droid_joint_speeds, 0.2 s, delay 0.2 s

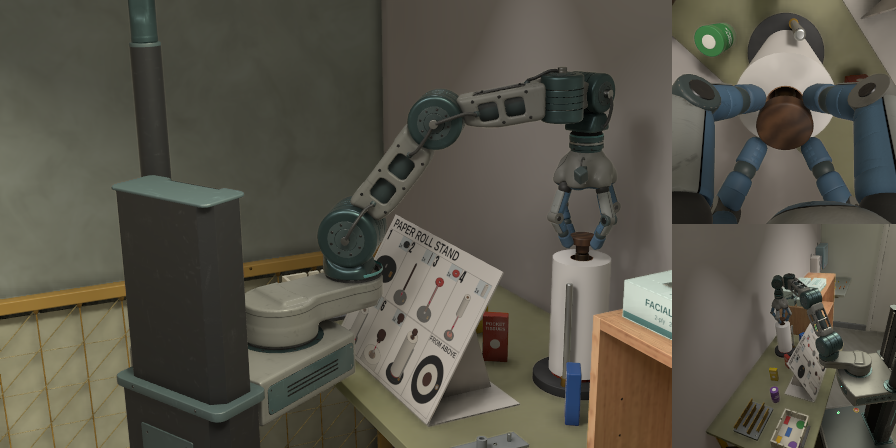R joints 17 48 29 60 -54 90 -75, 449 -399 289, 0 -1 -100, 43 90 -1, 51, tips 0 -34 158, 34 0 158, 0 36 158, -36 0 158. Torso joints 587. Base. Camera -1121 -1092 808, 75 60 -28, 62 -78 -3

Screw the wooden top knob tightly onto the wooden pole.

[0.03, -0.04, 0.01, -0.02, 0.00, 0.01, -0.04, 0.82, 0.000, 0.008, 0.000, -0.007, 0.000, 0.000, 0.000, -0.007, 0.000, 0.006, 0.000, -0.005, 0.000, 0.000, 0.000, 0.00]
